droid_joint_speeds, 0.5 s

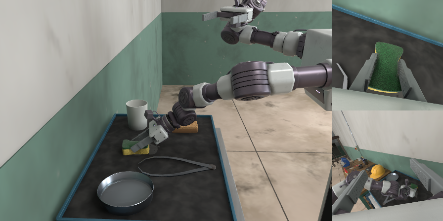R joints 93 38 -39 135 -66 -24 -50, 489 2 454, 63 77 -7, 77 -63 4, 104. L joints 91 14 -121 69 -33 -38 -34, 789 127 18, 82 9 -56, 10 -99 0, 47. Torso joints 783. Camera 614 1030 541, 5 -92 -39, -100 -5 -1

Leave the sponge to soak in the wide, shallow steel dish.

[0.01, 0.00, 0.00, 0.01, -0.01, 0.01, 0.02, 0.00, 0.03, -0.02, 0.01, 0.20, -0.14, -0.15, 0.17, 0.56, -0.002]
